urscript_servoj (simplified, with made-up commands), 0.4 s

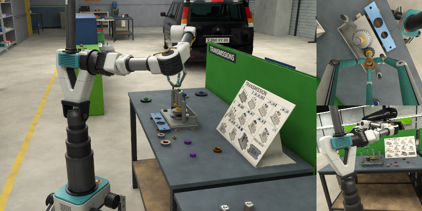R joints 68 102 -44 112 -78 105 124, 330 -474 202, 0 0 -100, 34 94 0, 23, tips 0 -18 199, 15 9 199, -16 10 199. Torso joints 283. Base. Camera -1268 -1204 665, 84 44 -32, 47 -88 0
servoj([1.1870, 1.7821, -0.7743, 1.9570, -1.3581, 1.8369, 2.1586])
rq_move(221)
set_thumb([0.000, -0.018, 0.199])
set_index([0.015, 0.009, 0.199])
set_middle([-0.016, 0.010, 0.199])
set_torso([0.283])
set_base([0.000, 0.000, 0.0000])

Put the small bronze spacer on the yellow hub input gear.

servoj([1.1626, 1.8201, -0.8515, 1.9884, -1.3727, 1.7329, 2.1439])
rq_move(243)
set_thumb([0.000, -0.004, 0.194])
set_index([-0.005, -0.003, 0.191])
set_middle([0.006, -0.002, 0.190])
set_base([0.000, 0.000, 0.0001])
